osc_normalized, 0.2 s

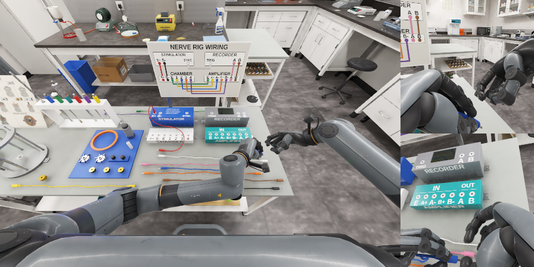R 439 -294 156, -32 73 -61, 84 -8 -54, 9, tips 17 28 108, 25 64 109, 6 44 75, -13 41 66. L 423 -249 152, 11 -67 -73, -97 9 -23, 1, tips 17 -39 123, 24 -56 124, 6 -57 125, -14 -43 56. Base. Head 0 52. Camera 125 0 662, 62 0 -79, 0 -100 0

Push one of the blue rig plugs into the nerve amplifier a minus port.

[0.021, 0.001, -0.027, -0.128, -0.052, -0.001, 0.81, 0.000, 0.000, 0.000, 0.000, 0.000, 0.000, 0.000, 0.000, 0.000, 0.000, 0.000, 0.000, 0.032, 0.021, 0.002, 0.021, 0.000, -0.014, 1.00, 0.000, 0.000, 0.000, 0.000, 0.000, 0.000, 0.000, 0.000, 0.000, 0.000, 0.000, 0.000, 0.000, 0.000, 0.000, 0.000, 0.000]
